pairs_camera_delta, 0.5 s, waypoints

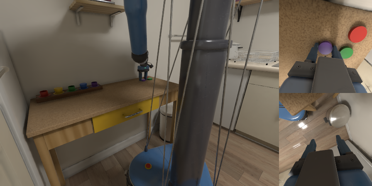R 410 -158 1122, -2 90 44, -30 -43 85, 70. L 32 -126 1180, -3 91 42, 81 -22 54, 47. Base. Camera 1078, -2 -93 -36

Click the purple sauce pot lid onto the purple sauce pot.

R: position x=+1 y=+0 z=+0 | L: position x=-13 y=-25 z=-18 rotation rx=+0.4 ry=+0.0 rz=+0.5 grip=-6 | base forward=+0 left=+0 turn_left=+0.0
